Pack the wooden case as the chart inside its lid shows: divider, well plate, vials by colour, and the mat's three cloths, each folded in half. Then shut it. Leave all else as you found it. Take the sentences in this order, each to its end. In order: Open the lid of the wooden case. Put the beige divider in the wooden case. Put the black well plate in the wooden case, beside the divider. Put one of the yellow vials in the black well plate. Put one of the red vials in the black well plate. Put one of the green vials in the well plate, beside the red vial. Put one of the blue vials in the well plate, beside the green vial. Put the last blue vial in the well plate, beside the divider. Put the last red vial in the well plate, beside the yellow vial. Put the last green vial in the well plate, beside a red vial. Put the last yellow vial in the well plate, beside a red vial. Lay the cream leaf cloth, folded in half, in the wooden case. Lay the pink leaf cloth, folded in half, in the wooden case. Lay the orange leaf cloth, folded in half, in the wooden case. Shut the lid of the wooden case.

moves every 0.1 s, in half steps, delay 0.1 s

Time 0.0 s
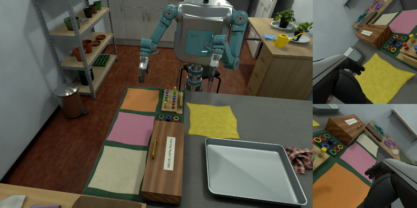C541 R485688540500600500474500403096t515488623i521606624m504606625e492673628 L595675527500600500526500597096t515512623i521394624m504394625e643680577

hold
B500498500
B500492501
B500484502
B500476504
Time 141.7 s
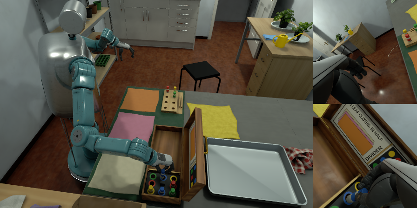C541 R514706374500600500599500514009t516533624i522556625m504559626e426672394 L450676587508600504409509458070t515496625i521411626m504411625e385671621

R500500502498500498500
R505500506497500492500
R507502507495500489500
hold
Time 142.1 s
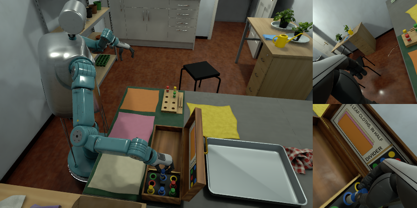C541 R515706374502600499599498514010t516533624i521555625m504559626e426672394 L450675587508600504409509458070t515496625i521411626m504411625e385671621

R500504502
hold
hold
hold
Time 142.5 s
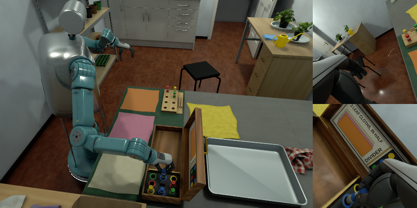C541 R516706375505600497599495514010t516533624i521555625m504559626e425674395 L450675587508600504409509458070t515496625i521411626m504411625e385671621

R500500500500498498500
R500502500498498498500
hold
R500504500
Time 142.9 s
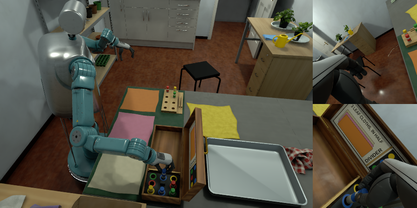C541 R516706375506600496599494515010t516533624i521555625m504559626e424674395 L450675587508600504409509458070t515496625i521411626m504411625e385671621

R500506500
R500508500
R500508500
R500508500
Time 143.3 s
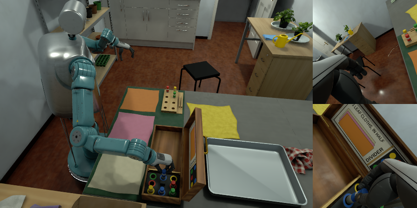C541 R516708375506600496599494515010t516533624i521555625m504559626e424674396 L450675587508600504409509458070t515496625i521411626m504411625e385671621

R500508500
R500510500
R500512500
R500512500
